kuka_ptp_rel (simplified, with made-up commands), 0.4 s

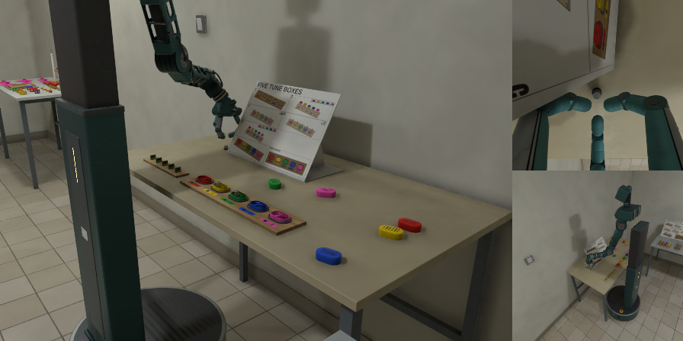R joints -32 15 62 -40 -63 -103, 450 160 46, -1 -1 -100, -86 50 0, 22, tips 0 -19 136, 16 9 136, -17 10 136. Torso joints 837. Base. Camera -539 -1241 495, 60 73 -32, 77 -63 0

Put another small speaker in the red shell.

PTP_REL {A1 0.13, A2 -0.44, A3 0.66, A4 0.06, A5 0.32, A6 0.01}
